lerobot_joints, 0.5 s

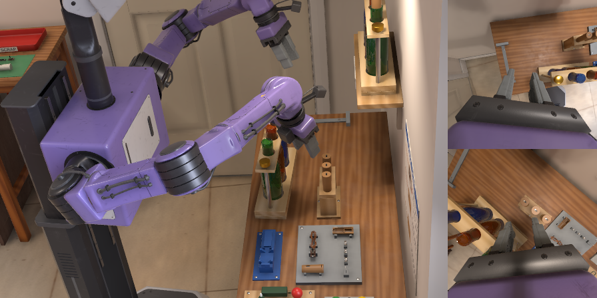R joints 115 10 76 85 91 75 -5, 510 98 186, 17 30 -94, 82 -56 -4, 40. L joints -32 82 -118 123 55 118 -25, 424 399 251, 40 -9 -91, -23 -97 0, 34. Torso joints 638. Base. Camera 794 -1325 1288, -26 76 -60, 96 23 -13
{"right_j1.pos": 114.6, "right_j2.pos": 10.5, "right_j3.pos": 75.7, "right_j4.pos": 85.0, "right_j5.pos": 90.9, "right_j6.pos": 74.6, "right_j7.pos": -5.1, "right_grip.pos": 43, "left_j1.pos": -31.6, "left_j2.pos": 82.4, "left_j3.pos": -118.0, "left_j4.pos": 122.6, "left_j5.pos": 55.1, "left_j6.pos": 117.7, "left_j7.pos": -24.9, "left_grip.pos": 36, "t1.pos": 638.0, "forward.pos": 0.0, "left.pos": 0.0, "turn_left.pos": 0.0}

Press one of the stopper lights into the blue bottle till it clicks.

{"right_j1.pos": 107.6, "right_j2.pos": 9.2, "right_j3.pos": 77.2, "right_j4.pos": 79.1, "right_j5.pos": 90.8, "right_j6.pos": 66.8, "right_j7.pos": -18.3, "right_grip.pos": 43, "left_j1.pos": -31.5, "left_j2.pos": 81.5, "left_j3.pos": -117.8, "left_j4.pos": 122.6, "left_j5.pos": 54.4, "left_j6.pos": 117.4, "left_j7.pos": -24.7, "left_grip.pos": 36, "t1.pos": 638.1, "forward.pos": 0.0, "left.pos": 0.0, "turn_left.pos": 0.0}
